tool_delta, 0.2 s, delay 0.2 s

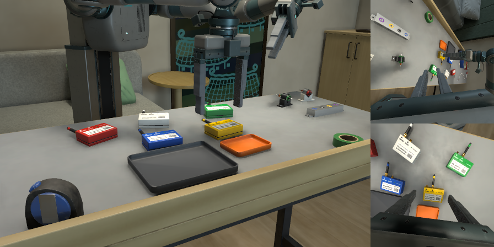R 85 223 761, -1 100 0, 84 1 54, 106. L 266 122 1014, -43 65 -62, -36 -76 -55, 28. Camera 1095, 0 34 94, 100 0 0

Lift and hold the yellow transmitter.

R499506501499500500500 L500500500
